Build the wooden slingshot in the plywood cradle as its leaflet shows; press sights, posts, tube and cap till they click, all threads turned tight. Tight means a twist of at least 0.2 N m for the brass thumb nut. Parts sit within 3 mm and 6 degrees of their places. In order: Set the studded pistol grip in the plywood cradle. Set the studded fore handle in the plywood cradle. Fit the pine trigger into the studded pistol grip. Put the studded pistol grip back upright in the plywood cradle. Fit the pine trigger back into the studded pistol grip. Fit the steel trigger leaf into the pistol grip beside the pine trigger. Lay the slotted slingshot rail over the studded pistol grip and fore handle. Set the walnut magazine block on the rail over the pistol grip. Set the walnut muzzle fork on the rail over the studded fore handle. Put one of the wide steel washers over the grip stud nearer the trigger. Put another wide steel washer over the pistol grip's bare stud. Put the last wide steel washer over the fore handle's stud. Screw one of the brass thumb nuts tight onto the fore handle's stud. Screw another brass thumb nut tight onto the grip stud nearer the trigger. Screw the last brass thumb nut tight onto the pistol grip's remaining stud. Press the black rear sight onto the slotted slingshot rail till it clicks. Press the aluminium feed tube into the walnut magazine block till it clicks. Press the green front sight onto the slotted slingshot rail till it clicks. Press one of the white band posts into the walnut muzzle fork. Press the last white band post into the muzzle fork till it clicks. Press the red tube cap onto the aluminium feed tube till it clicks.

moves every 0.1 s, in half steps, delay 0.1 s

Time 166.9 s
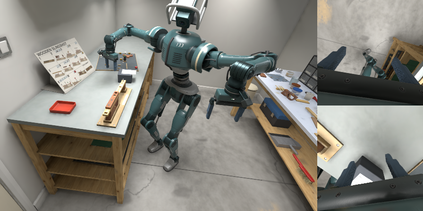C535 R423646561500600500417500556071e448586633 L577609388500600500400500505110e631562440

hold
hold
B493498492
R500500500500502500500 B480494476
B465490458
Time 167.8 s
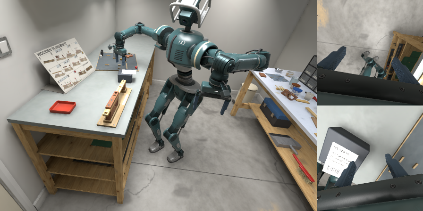C535 R441646603500600500429500570071e482586673 L561609405500600500403500523110e622562447

B459489451
B472492467
B488497485
hold
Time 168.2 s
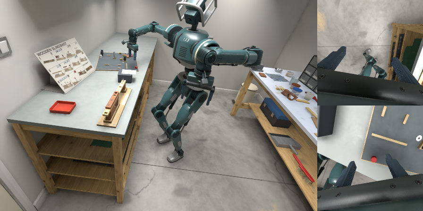C535 R458646631500600499438500579071e503586691 L552609419500600500406500535110e619562452

hold
hold
hold
hold
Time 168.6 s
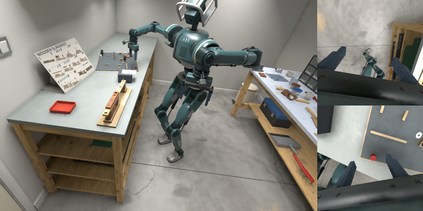C535 R458646630500600500438500579071e502586690 L552609418500600500406500535110e619562451

hold
R495504515500502500500
R491508536500506500500
R484516563500512500500
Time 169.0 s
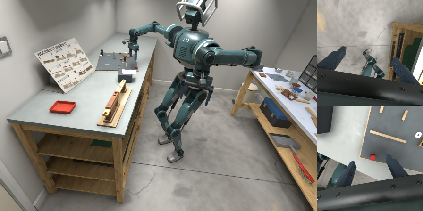C535 R457647632500600500439500579071e504586691 L552609418500600500406500535110e619562451

R476520584500518500500
R472524598500520500500
R471526604500520500500
R469526607500520500500
